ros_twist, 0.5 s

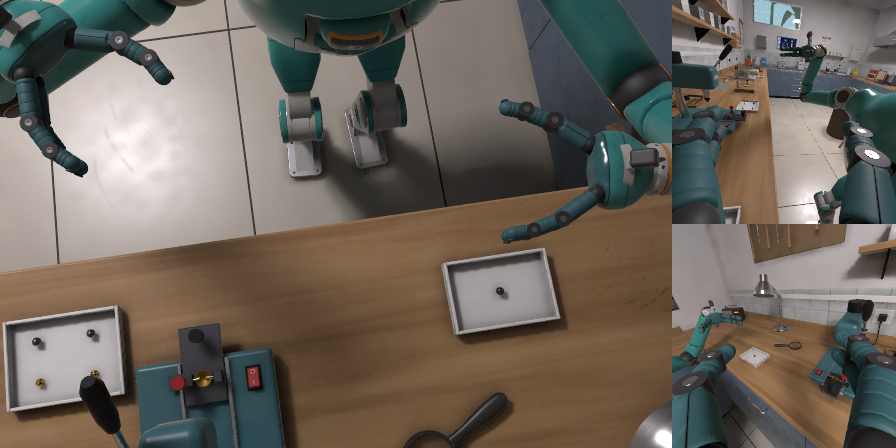R 364 -300 359, 77 63 -10, 63 -77 -5, 109, tips 0 -64 146, 12 62 147, -12 62 147. L 460 123 273, -16 -99 -7, -99 15 6, 126, tips 0 75 145, 12 -74 147, -12 -74 147. Camera 625 -123 960, -19 5 -98, 15 99 2

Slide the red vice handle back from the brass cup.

right_twist: {linear: {x: 0.143, y: -0.015, z: -0.137}, angular: {x: -0.36, y: 0.21, z: -0.34}}
right_gripper: {position: 0.078}
right_thumb: {thumb_x: 0.000, thumb_y: 0.021, thumb_z: 0.000}
right_index: {index_x: 0.000, index_y: -0.036, index_z: 0.000}
right_middle: {middle_x: 0.000, middle_y: -0.036, middle_z: 0.000}
left_twist: {linear: {x: 0.000, y: 0.000, z: 0.000}, angular: {x: 0.00, y: 0.00, z: 0.00}}
left_gripper: {position: 0.126}
left_thumb: {thumb_x: 0.000, thumb_y: 0.000, thumb_z: 0.000}
left_index: {index_x: 0.000, index_y: 0.000, index_z: 0.000}
left_middle: {middle_x: 0.000, middle_y: 0.000, middle_z: 0.000}
